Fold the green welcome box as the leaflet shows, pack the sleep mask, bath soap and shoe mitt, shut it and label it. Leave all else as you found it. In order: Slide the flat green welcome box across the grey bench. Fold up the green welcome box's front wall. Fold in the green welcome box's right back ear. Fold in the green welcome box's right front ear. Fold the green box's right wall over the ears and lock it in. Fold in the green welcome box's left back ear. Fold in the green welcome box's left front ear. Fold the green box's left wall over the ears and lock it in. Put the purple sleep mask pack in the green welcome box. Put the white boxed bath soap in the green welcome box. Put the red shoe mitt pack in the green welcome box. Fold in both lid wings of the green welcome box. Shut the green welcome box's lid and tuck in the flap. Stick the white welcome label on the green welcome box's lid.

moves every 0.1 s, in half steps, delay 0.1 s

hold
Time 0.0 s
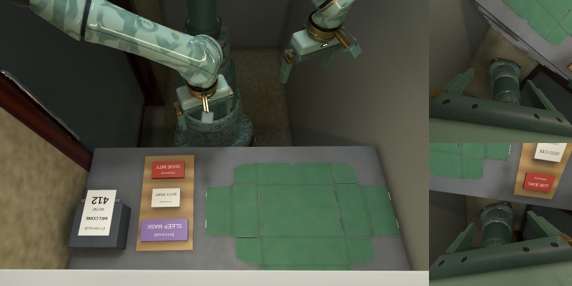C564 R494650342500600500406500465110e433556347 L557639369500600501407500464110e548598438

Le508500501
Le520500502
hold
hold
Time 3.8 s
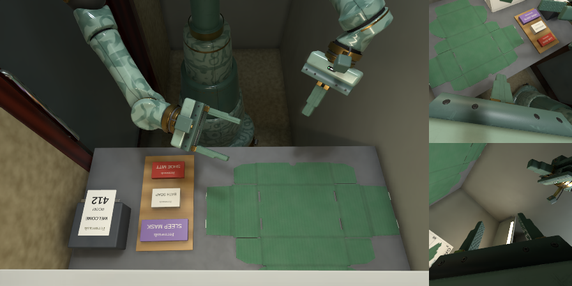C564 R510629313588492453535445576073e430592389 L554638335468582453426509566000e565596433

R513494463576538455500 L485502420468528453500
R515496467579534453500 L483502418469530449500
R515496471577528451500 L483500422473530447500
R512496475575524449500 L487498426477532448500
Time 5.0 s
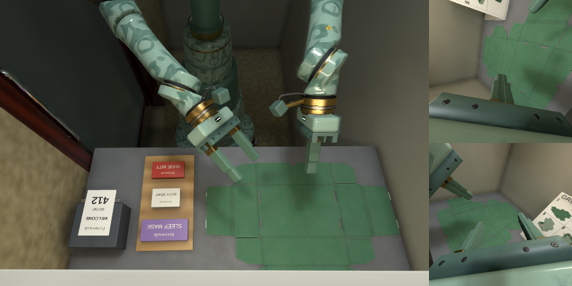C564 R517630299565535432444461427073e441595394 L551639301500571429500571571000e562582409

R501482488574512443500e493484465
R497476486572512440500
R490468479570512440500
R482458472568512438500
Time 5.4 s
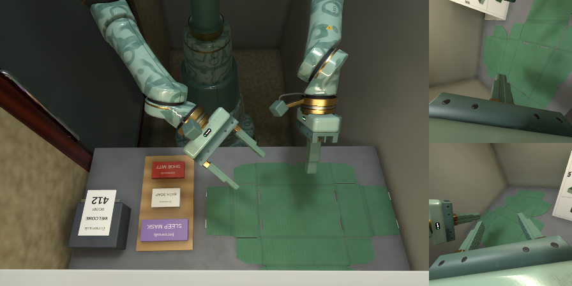C564 R517626296576538447435532431073e440592387 L551639301500571429500571571000e562582409

R473448465564514436500
R467444461558514439500
R471454467542510454500
R480468480527506470500
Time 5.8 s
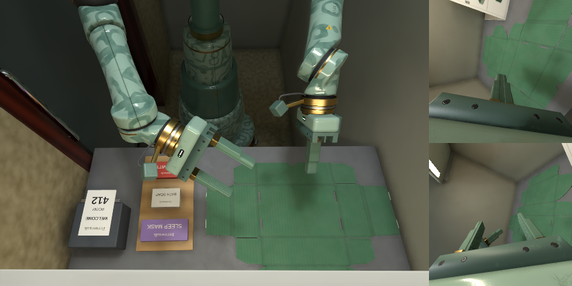C564 R511615288586524454458583464073e439587380 L551639301500571429500571571000e562582409

R491484491511502485500
hold
hold
hold
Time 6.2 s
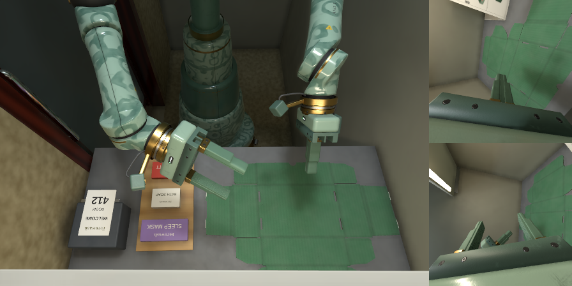C564 R509612286587519455466590472073e439586378 L551639301500571429500571571000e562582409

hold
L498498500
hold
R500498500e496510502 Le500512504
Re494516503
Re490520503 L500498502e503522506
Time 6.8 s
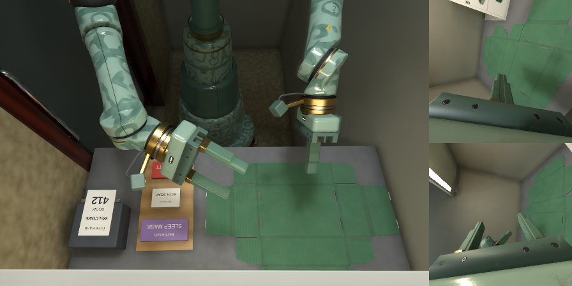C564 R509612286587519455466590472073e439586378 L551638301500571429500571571000e562583409

Re488522501 Le505524507
R500498502e488524501 Le506526505
Re488526501 Le506528505
Re486530499 Le506534505
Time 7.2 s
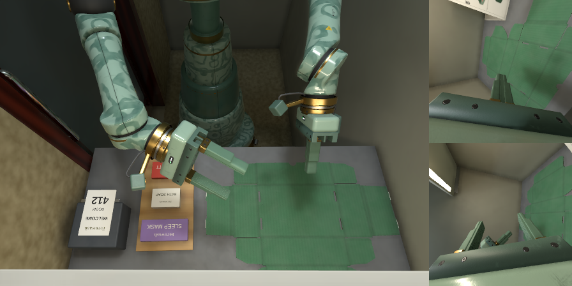C564 R509612286587519455466590472073e437591378 L551638301500571429500571571000e563588410

R500498500e484534499 Le506538505
Re484534497 Le506538503
Re482534494 L500496500e506538501
R500498500500500500500e482536494 Le504542500
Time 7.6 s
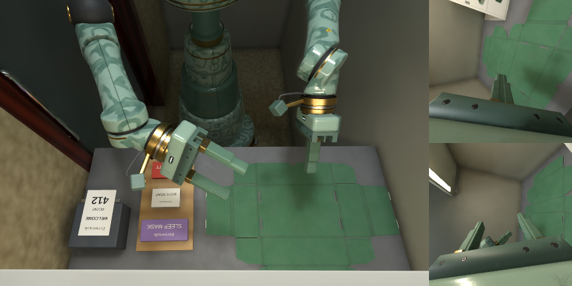C564 R509612286587519455466590472073e433598377 L551638301500571429500571571000e564596411

Re483536492 Le502542498
Re485536493 Le502542498
Re485534491 Le502540496
R500496502500500500500e487534491 Le502540496
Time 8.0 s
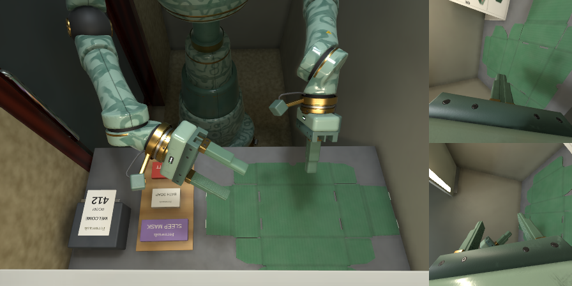C564 R509612286587519455466590472073e430606376 L551638301500571429500571571000e565605410

Re487534489 Le503540494
Re487534487 L498500502500502500500e501540494
R500500500e489532487 Le501540494
Re491532487 Le499538492
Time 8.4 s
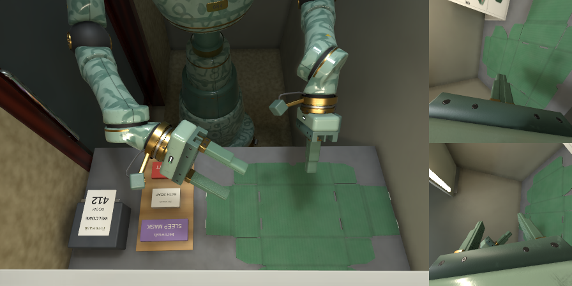C564 R509612286587519455466590472073e427614373 L551638301500570429500571570000e565614409

Re491532487 Le499536490
Re491532485 Le499536490
Re493532485 Le499538488
R500498500e493530485 Le497536488
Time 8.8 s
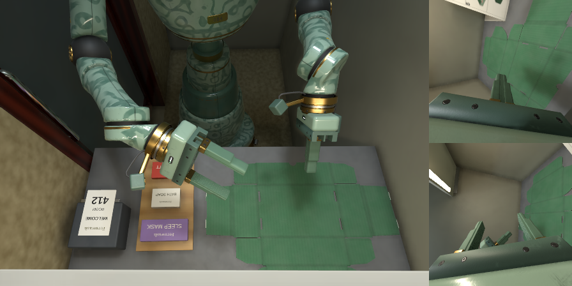C564 R509612286587519455466590472073e425621370 L551638301500570429501571570000e565623406

Re495526486 Le497532488
Re495522487 L500500502e497526490
R500500500e497520490 Le497522492
Re499516492 Le499518492
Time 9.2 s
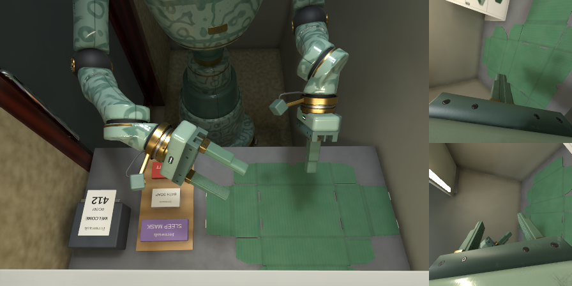C564 R509612286587519455466590472073e423627367 L551638301500570429501571570000e564630404

Re499514494 Le499516494
hold
R500502502e498508498 L500502500e498510498
Re498508498 Le500508498
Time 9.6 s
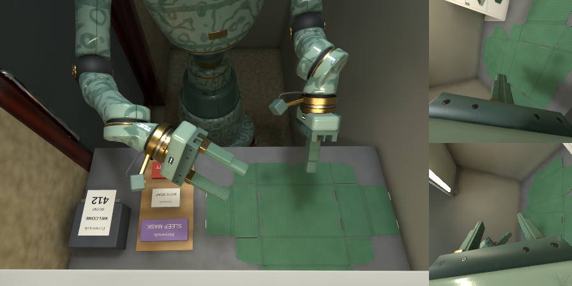C564 R510612286587519455466590472073e423630365 L551638301500570429501571570000e564633402

hold
hold
hold
L502520502
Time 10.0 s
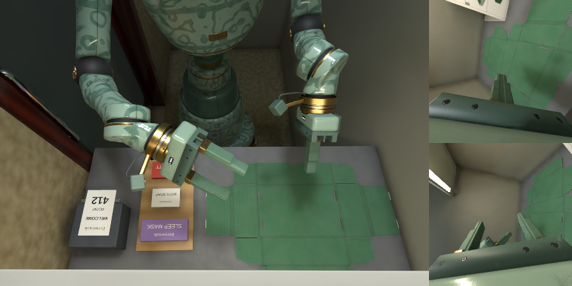C564 R510612286587519455466590472073e423631365 L551638301500570429501571570000e564634401

R500500500 L502546502
L502578502
L502604502
L502616502
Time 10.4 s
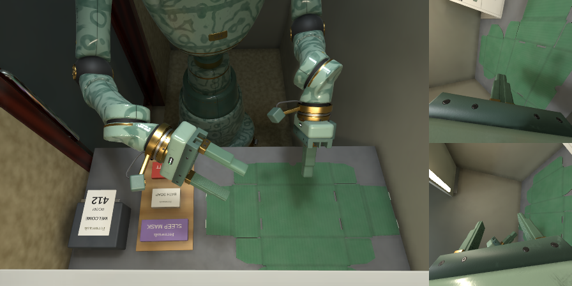C564 R509612286587519455466590472073e423631365 L551648301500571429501571571000e565636405

L502616502
L502610502
L502600502
L502576502
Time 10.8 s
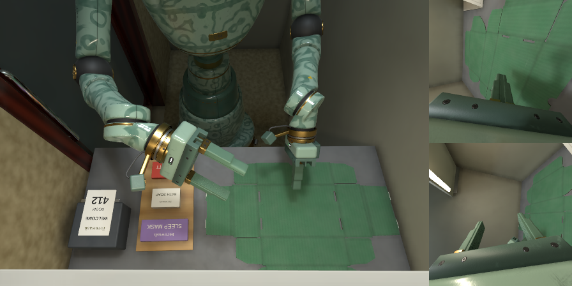C564 R509612286587519455466590472073e423631365 L551674301500571429501571571000e567640410

L500552502
L498534502
L498520500500500502500
L500510500
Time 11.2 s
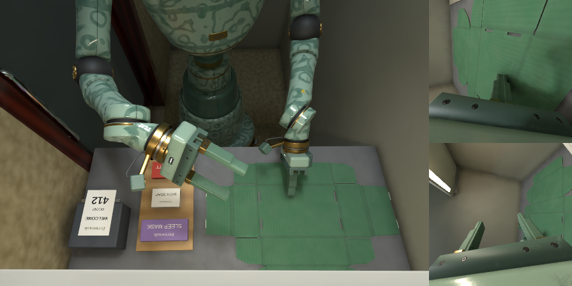C564 R510612286587519455466590472073e423631365 L551687301500570429501571570000e566641411

hold
hold
R500514500 L501508510
R500528500 L500506522
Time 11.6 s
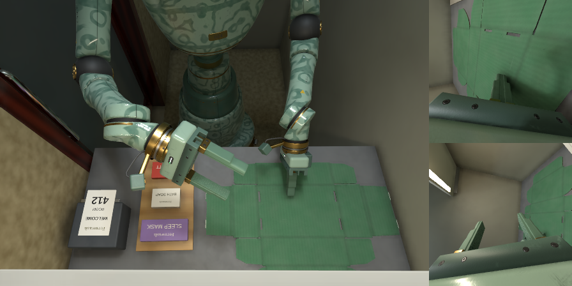C564 R509612286587519455466590472073e423631365 L551687301499570428500572570000e566641411

R500548500 L498508538
R498566502 L495508552
R498574502500502500500 L494510560
R498574502 L494510560e499526556
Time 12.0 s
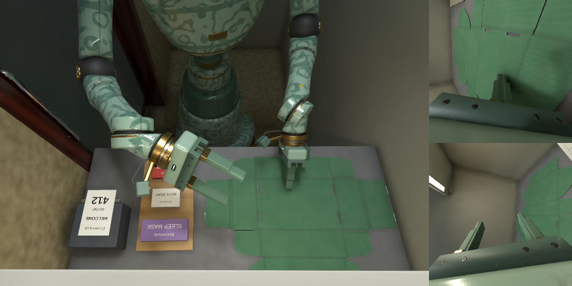C564 R509623286587519455466590472073e423634368 L551687308499569428500572569000e567644417

R500576500 L496510560
R500576502 L496512562
R500576502 L494512562
R500576502 L494512562
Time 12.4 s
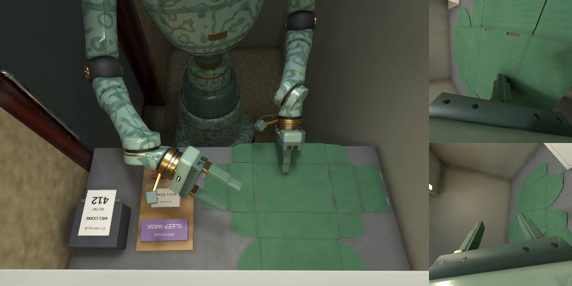C564 R509639286587519454466590472073e426639373 L549687320499569428500572569000e568649429

R498574500 L494512560
R498570500502500502500 L497512558
R500554500 L498512548
R500536500 L497510534
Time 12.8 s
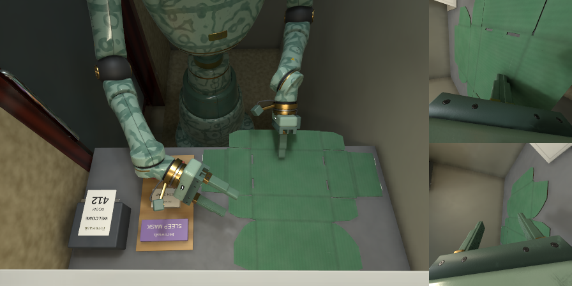C564 R509656286587519454466590473073e431642377 L548687332499569427500573569000e569652441

R500518500 L498500522
L500488518
L506488521
R500498502 L512494527
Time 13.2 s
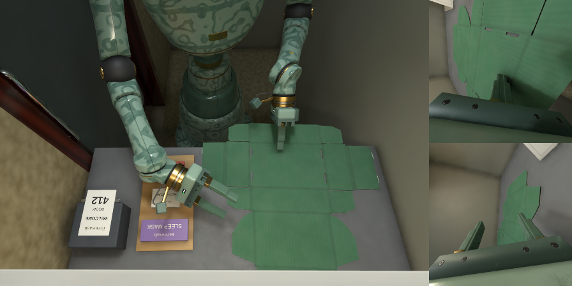C564 R509661285587520454465590473073e433642377 L548686337499570429500571570000e569653445

L518500544
L525502559
L523504554
L516510540
